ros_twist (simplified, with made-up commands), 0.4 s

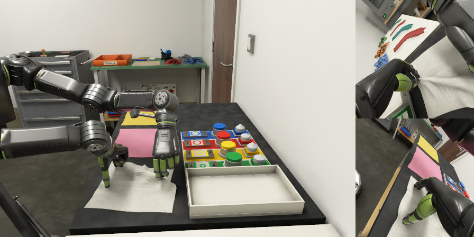R 489 181 15, 1 4 -100, -36 93 3, 93, tips 15 -8 124, 24 100 125, 6 100 125, -10 40 66, -21 39 59. L 662 216 44, 7 1 -100, -40 92 -2, 0, tips 18 -47 123, 24 -60 125, 6 -42 123, -11 -43 56, -22 -41 51. Base. Camera 1007 -333 494, -43 82 -38, 89 46 -2

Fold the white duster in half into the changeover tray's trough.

right_twist: {linear: {x: -0.002, y: -0.001, z: 0.001}, angular: {x: 0.00, y: 0.00, z: 0.00}}
right_gripper: {position: 0.071}
right_thumb: {thumb_x: 0.003, thumb_y: 0.000, thumb_z: -0.002}
right_index: {index_x: 0.000, index_y: -0.016, index_z: 0.000}
right_middle: {middle_x: 0.000, middle_y: -0.017, middle_z: 0.000}
right_ring: {ring_x: 0.000, ring_y: 0.000, ring_z: 0.000}
right_little: {little_x: 0.000, little_y: 0.000, little_z: 0.000}
left_twist: {linear: {x: 0.000, y: 0.000, z: 0.000}, angular: {x: 0.00, y: 0.00, z: 0.00}}
left_gripper: {position: 0.000}
left_thumb: {thumb_x: 0.000, thumb_y: 0.000, thumb_z: 0.000}
left_index: {index_x: 0.000, index_y: 0.000, index_z: 0.000}
left_middle: {middle_x: 0.000, middle_y: 0.000, middle_z: 0.000}
left_ring: {ring_x: 0.000, ring_y: 0.000, ring_z: 0.000}
left_little: {little_x: 0.000, little_y: 0.000, little_z: 0.000}
cmd_vel: {linear: {x: 0.000, y: 0.000}, angular: {z: 0.000}}
